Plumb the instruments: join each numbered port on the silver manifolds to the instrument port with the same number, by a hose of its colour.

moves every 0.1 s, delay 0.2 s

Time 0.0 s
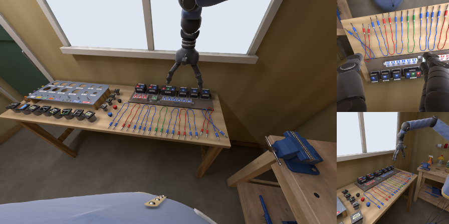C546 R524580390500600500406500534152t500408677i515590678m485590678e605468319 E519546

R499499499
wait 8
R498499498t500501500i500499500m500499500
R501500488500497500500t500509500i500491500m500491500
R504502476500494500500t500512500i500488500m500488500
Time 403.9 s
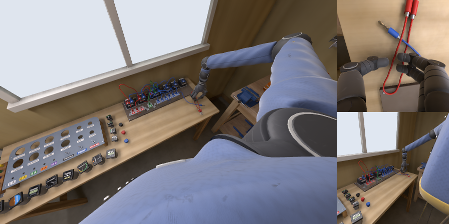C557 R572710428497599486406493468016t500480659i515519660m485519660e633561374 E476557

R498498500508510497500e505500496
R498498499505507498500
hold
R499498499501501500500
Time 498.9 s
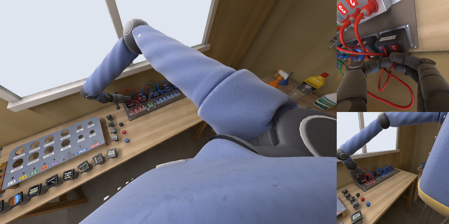C557 R410688411519578559403525498000t500488660i515501657m485515663e473550375 E476557

hold
R500501498
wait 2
Rt500516489i500495497m500481490
R500502498t500521484i500490493m500477486
R500504498t500522484m500476486
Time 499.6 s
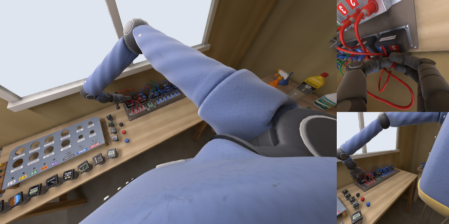C557 R410688410519578559403525498000t500488660i515501657m485515663e473550375 E476557

R500505498
R500507498
R500508498
R500508498
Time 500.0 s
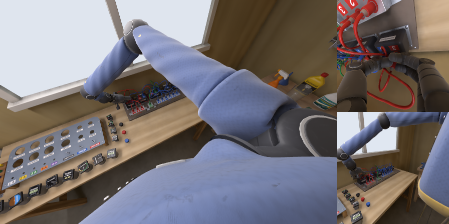C557 R410689411519578559403525498000t500488659i515500656m485515662e473550375 E476557

R500507498
R500508498497500501500
R500508498492500503500
R500509498488500504500
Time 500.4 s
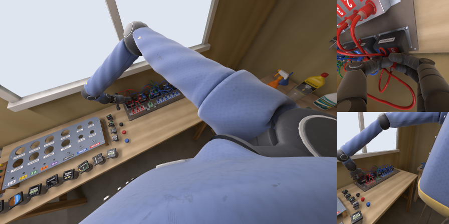C557 R410690411519578559403525498000t500489659i515500656m485515662e472552375 E476557

R500510498486500504500
R500511497486500504500
R500511497486499504500
R500508496489499504500
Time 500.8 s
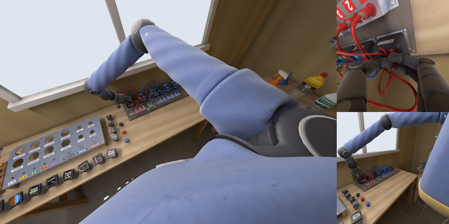C557 R409692411516586549402520496000t500489659i515500656m485515662e480552380 E476557

R500509496
R499511495497500500500
R499513496
R500514496
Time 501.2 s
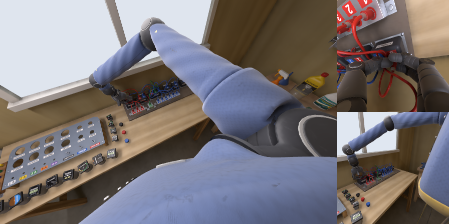C557 R409694411512592538401515493000t500489658i515500656m485515662e487552384 E476557

R500516497
R500517497
hold
hold
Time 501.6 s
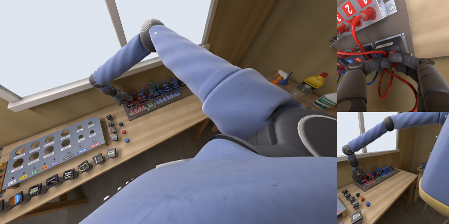C557 R409694411512592537401516494000t500489657i515499655m485515662e486553384 E476557

R499500500500500500500
hold
hold
hold
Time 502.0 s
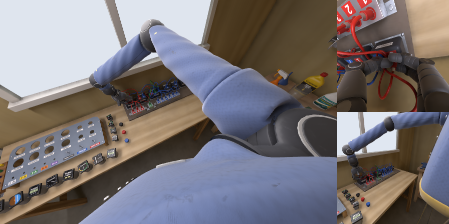C557 R409694411512592537401516494000t500489657i515499656m485515662e486553384 E476557

hold
R500498498500500500500
hold
hold
hold
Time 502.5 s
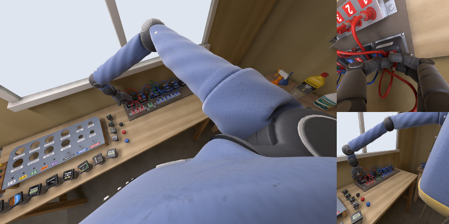C557 R410694411513592537402516494000t500490658i515499656m485515663e487552384 E476557

R500498498500500500500
hold
hold
hold
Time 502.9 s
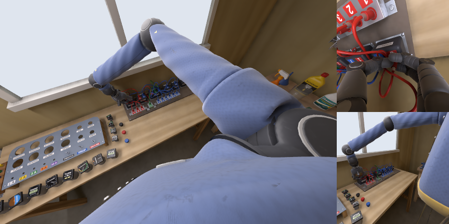C557 R410694410513592538402516494000t500490658i515500656m485516663e487552383 E476557

Rt500519486i500492494m500477487
Rt500512491i500499498m500483490
Rt500499498i500511502m500495495
Rt500491500i500516503m500502497
Rt500489501i500516504m500503497
Rt500490502i500513504
Rt500492501i500510503
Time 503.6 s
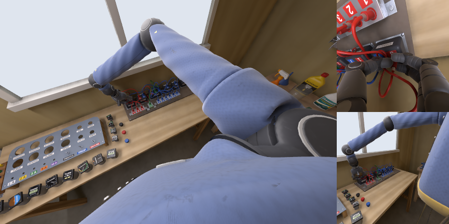C557 R410694410513592537402516494002t500488657i515507657m485517662e487552383 E476557

Rt500494501i500509503
Ri500508503m500500499
hold
Rt500499502i500507504m500499500
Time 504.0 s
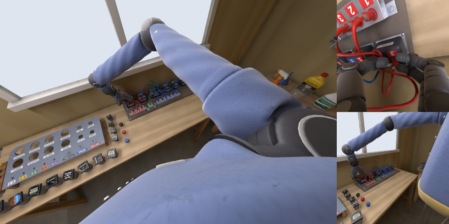C557 R410693410513592537402516494017t500478658i515517658m485519660e487552384 E476557

Rt500500502i500507504
hold
R500502500t500501501i500508505
R499505501
R498507502t500501500
Ri500509506
R499504502
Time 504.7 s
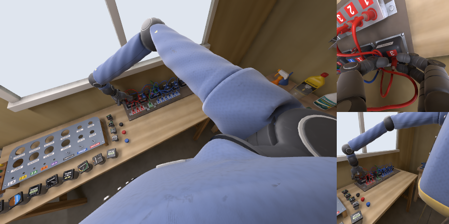C557 R410693411513592537401516494016t500479659i515517658m485519660e487552384 E476557

R500499500501500500500i500511508
R499491497t500500501i500512509
R498482492
R497476486t500501500
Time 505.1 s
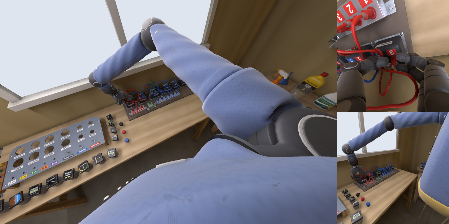C557 R410692411512592537401516493017t500480659i515519660m485519660e488552384 E476557

R497473481i500495497
R496475478i500492495
R495477477
R495478477498499500500e497486498
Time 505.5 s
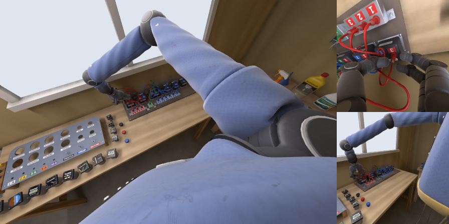C557 R409683404512592537401515493019t500480659i515524664m485519660e488547384 E476557

R495479477496496501500i500498499e503484501
R495481475493493502500
R496482474491491502500
R496482476491490501500
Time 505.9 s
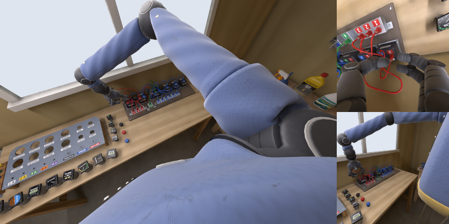C557 R407675395509593535402514489016t500480659i515519661m485519660e488540384 E476557

R496486480493492501500
R497491487495495501500
R498496493
R499498497
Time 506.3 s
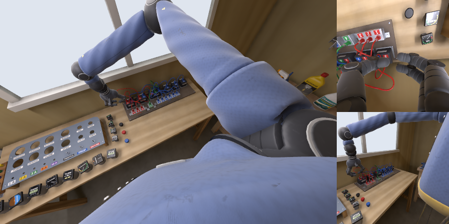C557 R405669386504597525403510476015t500481659i515519660m485519660e493536386 E476557

hold
hold
R507496489499497500500
R516493478498494500500e513493505
R527488467496491500500e522489508
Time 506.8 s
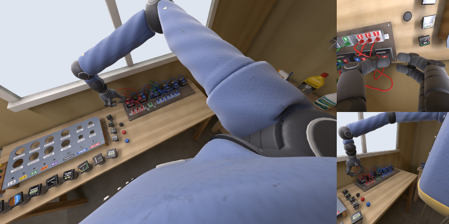C557 R405669385503597524404509475015t500481659i515519660m485519660e495535387 E476557

R534485458495488500500e528489510
R539485455494486499500e532490511
R543487459494486499500e535492511
R549491470495488499500e542493512
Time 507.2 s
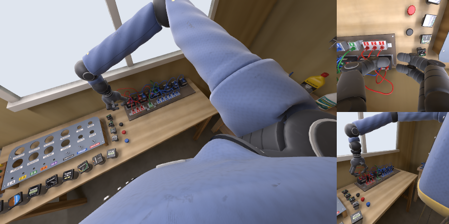C557 R415664373500598519408507462015t500481659i515519660m485519660e504530390 E476557

R556495481496489499500e550495513
R560497487496490498500e553497512
R561497490496490498500e556498510
R560497491497490499500e558498508
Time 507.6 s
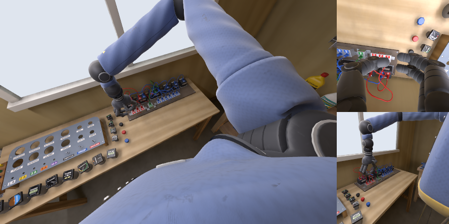C557 R435661360497599513416505446015t500481659i515519660m485519660e520526395 E476557

R560498491497490499500e558499505
R560498490497490498500e561500504
R560498491497491498500e563501501
R560498495498491498500e565500498
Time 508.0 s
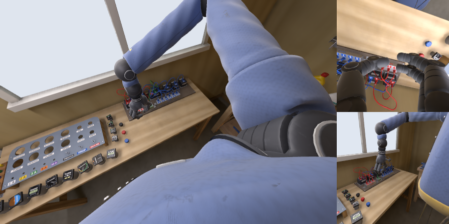C557 R460660356497600509425503434015t500481659i515519660m485519660e543525398 E476557

R560499499498492498500e567501494
R559500505498493498500e574503491
R559500509498494499500e578504485
R559501510499495499500e578504480
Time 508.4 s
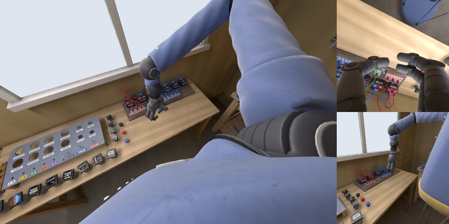C557 R486659354497600505435502424015t500481659i515519660m485519660e570524398 E476557

R559501510499495499500e577504475
R558500510499494498500e576507471
R557500511500494498500e577509466
R558501510500495498500e575510461
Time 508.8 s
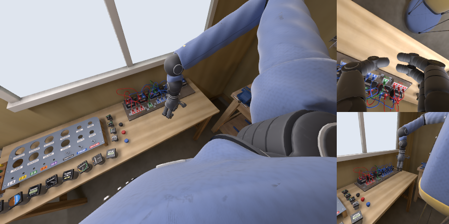C557 R511660359498600503441501419015t500481659i515519660m485519660e602526390 E476557

R558500511499495499500e573510455
R558500511499494499500e569512451
R556501510500495498500
R544500507500496498500e549520458
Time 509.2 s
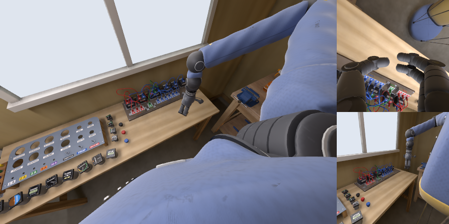C557 R536661364499600501448500414015t500481659i515519660m485519660e633530374 E476557

R528499505500497499500e533519469
R513499502e517513483
hold
hold
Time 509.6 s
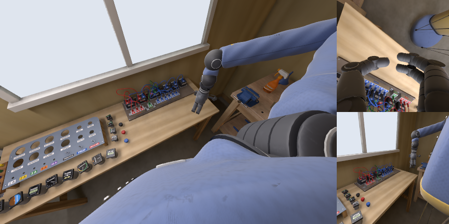C557 R554662368499600500454499411015t500481659i515519660m485519660e653537357 E476557

hold
R486501499501503499500
R473504499501507499500
R459506500502509499500
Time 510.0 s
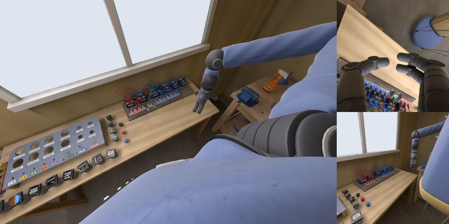C557 R556662368500600500454500411015t500481659i515519660m485519660e655538356 E476557

R451507501502511499500e448494543
R447508500502512499500e440494544
R447508499502512498500e435498542
R447508499502512499500e435502536
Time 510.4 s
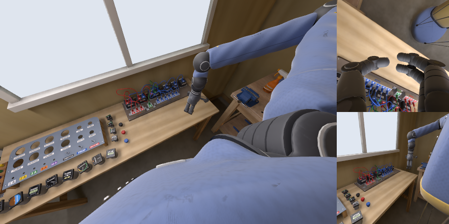C557 R540665369502600502444503417015t500481659i515519660m485519660e635535372 E476557

R446509499502513499500e435502532
R445509499502513499500
R442509500502513498500
R440509500502513498500
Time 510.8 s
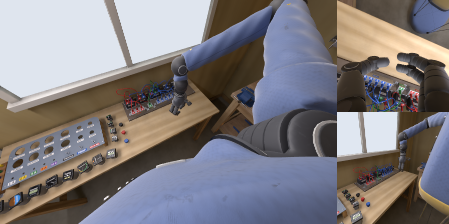C557 R518669369505600504430507429015t500481659i515519660m485519660e606534389 E476557

R438510500502514498500e429509516
R437510500502515498500e427510511
R436511501502515498500e429510507
R436511501502514498500
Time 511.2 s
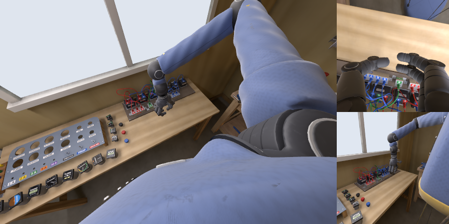C557 R494673370509599505417511445015t500481659i515519660m485519660e573537398 E476557

R436510500502514498500
R436511500502514498500
R435511501501514498500e436515492
R435511501501515498500
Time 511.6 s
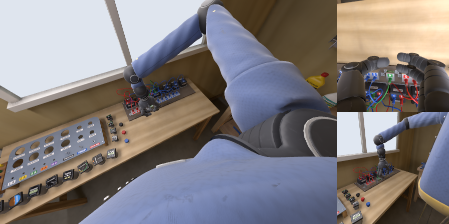C557 R467679370515599505408515464015t500481659i515519660m485519660e542542400 E476557

R436511503501514498500
R439513506501513498500
R451518520501510498500e447504482
R467524536501505499500e460501485
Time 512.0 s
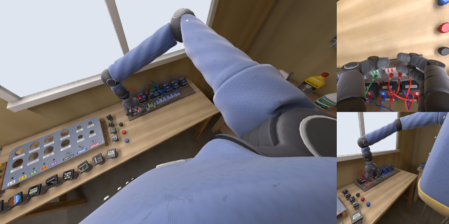C557 R440684372519598502403520485015t500481659i515519660m485519660e515549395 E476557

R483519541501502501500e481505493
R497512533e499507499
R502505520
R502500507
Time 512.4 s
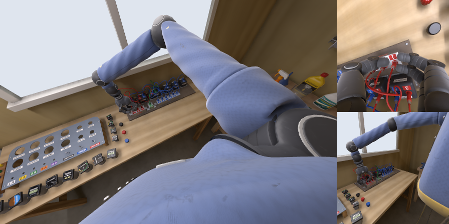C557 R426692384522597500403522495015t500481659i515519660m485519660e499552389 E476557

hold
hold
hold
hold
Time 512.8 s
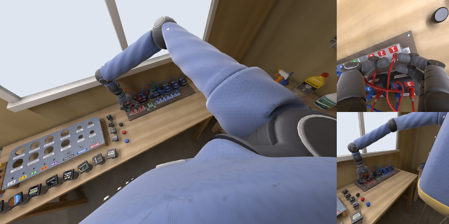C557 R425694389521598501402521495015t500481659i515519660m485519660e499553389 E476557

hold
R501499500t500505500i500495500m500495501
R503498499
R504498499i500495500m500495500
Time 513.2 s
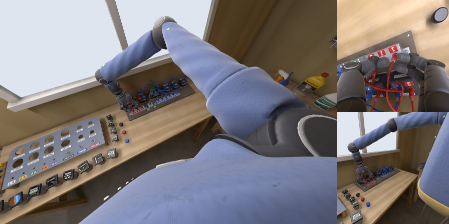C557 R426694389521598501402521495015t500481659i515519660m485519660e499552389 E476557

R504498499501500500500t500504500i500494500m500494500
R503499500i500495500m500494500
R503499499t500504500i500494500m500495500
R502500499t500504499m500496499
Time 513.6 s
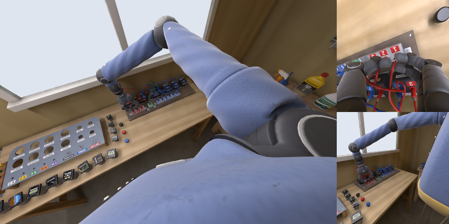C557 R427694389521598501402521495004t500486659i515512661m485513660e501552390 E476557

R500501499t500502498i500498498
R499503499t500508495i500493496m500493496
R499504498t500514491i500488493m500487493
R500504498t500517488i500485491m500485490
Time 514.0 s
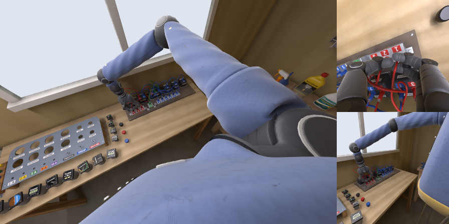C557 R428694390521598502402521495000t500490658i515507660m485507660e501552390 E476557

R500504499t500511493i500491495m500491495
R500504499t500511493i500492495m500489494
R499504498
R500506499t500513492i500490495m500487493
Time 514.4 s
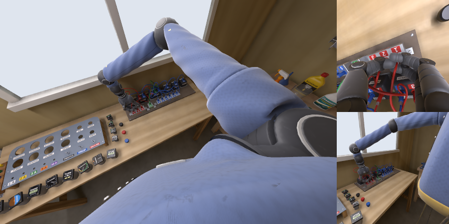C557 R428696390521598502402521495000t500495655i515501657m485503658e501554390 E476557

R500507499t500515490i500489494m500486492
R500508499500500499500
hold
hold
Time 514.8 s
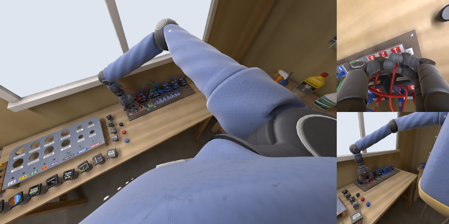C557 R427697390520598502402520495000t500495655i515501656m485502658e501555390 E476557

hold
R500506499
R500505499
R500507499
R500508499
R500510499
R500511499
hold
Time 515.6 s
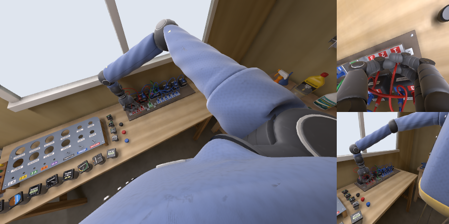C557 R427697390521598502402521494000t500495655i515500656m485502657e500555390 E476557

hold
R501506498t500513492i500493496m500490494
R500502498t500503498i500503501m500501499
R499500498t500490503i500514504m500513502
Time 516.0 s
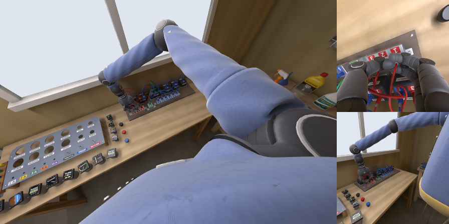C557 R427697391520598502402520494000t500494655i515500656m485501657e500555391 E476557

R497499498t500486504i500517504m500516503
R495499498i500517505m500515503
R495499498i500516505m500512503
R496499498i500512503m500505501
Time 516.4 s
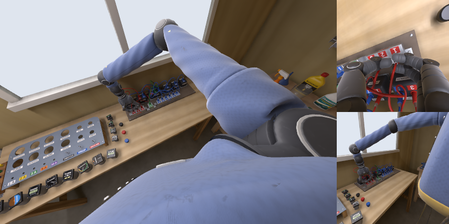C557 R427697389521598501402521494004t500484658i515509656m485513658e500555390 E476557

Ri500503501m500501501
R499498498500500500500i500498500m500499500
hold
hold
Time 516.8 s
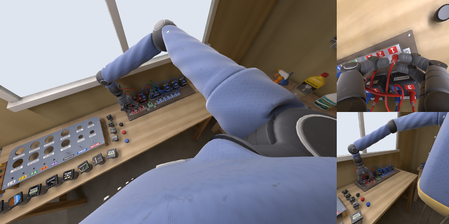C557 R426697389521598501402521495018t500480659i515522661m485520660e499555389 E476557

Rm500499500
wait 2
R500495487
R502489475
R506479462500498501500e504486503
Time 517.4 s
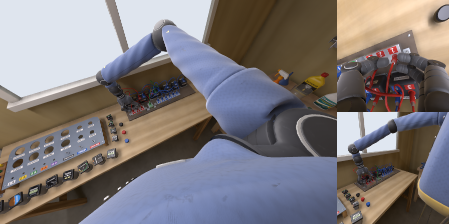C557 R426697389521598501402521495016t500480659i515519660m485519660e499555389 E476557

R511471456500495502500
R522467456499490503500
R533469460499486505500
R539469465498483506500
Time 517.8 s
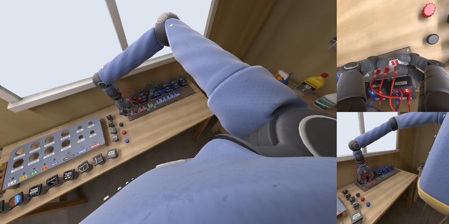C557 R429688373519598503402519490016t500480659i515519660m485519660e502550390 E476557

R542470467497481506500e547477512
R546473473497481505500e551477511
R551477480497482504500e555481509
R555483491498484502500e562485509
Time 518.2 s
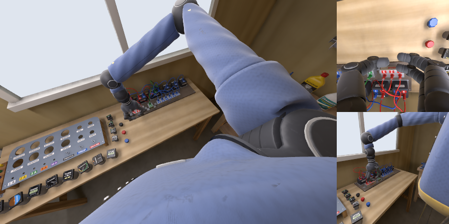C557 R443677361510599505406511468016t500480659i515519660m485519660e519539396 E476557

R558489500498486501500e565490506
R559491504498487501500e569491503
R559491504498487501500e570492499
R559491503498487501500e572495495
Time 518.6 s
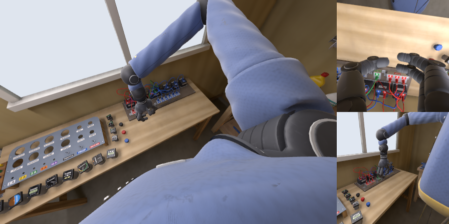C557 R469669357504600504417505445016t500480659i515519660m485519660e543532399 E476557

R559491503499487500500e573495492
R558491504499487500500e577494488
R558492504499487500500e578495483
R558491504499487501500e580498476
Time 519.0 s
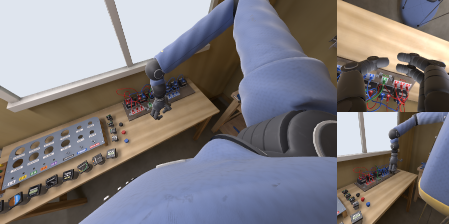C557 R493666359501600502429503430016t500480659i515519660m485518660e573529398 E476557

R556491504499488500500
R544493502499490500500e565510474
R528495501499493500500e549517479
R513498500e527514488
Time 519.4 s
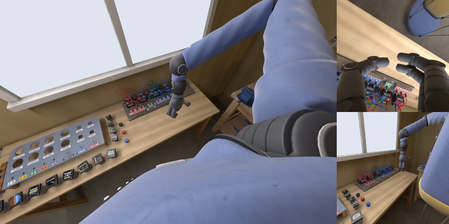C557 R517662361500600501443500418016t500480659i515519660m485518660e605527389 E476557

hold
hold
hold
hold
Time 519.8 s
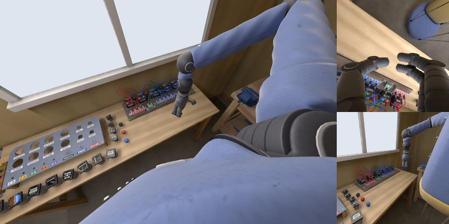C557 R522662361499600500447499415016t500480659i515519660m485518660e617531384 E476557

hold
hold
hold
hold
